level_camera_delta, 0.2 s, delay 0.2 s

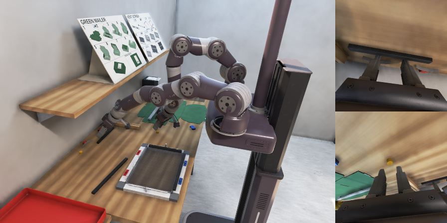R -31 637 1108, -40 86 31, -61 0 -79, 27. L -333 662 1064, -56 81 16, -27 0 -96, 50. Base. Camera 681, 2 44 90, 100 -4 0

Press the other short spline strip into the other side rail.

R500500500500500500500 L507498498 B500500500
